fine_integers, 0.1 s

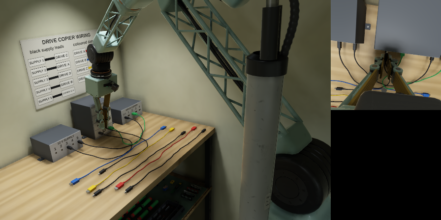R 895 203 86, 13 5 -99, 41 -91 0, 10. Base. Camera -292 537 613, 81 -46 -37, -51 -86 -5
89505,20273,8614,-30393,-6576,-2084,983,0,0,0

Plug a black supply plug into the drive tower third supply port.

90456,20639,8614,-30402,-6566,-2061,14,-7,-5,-1
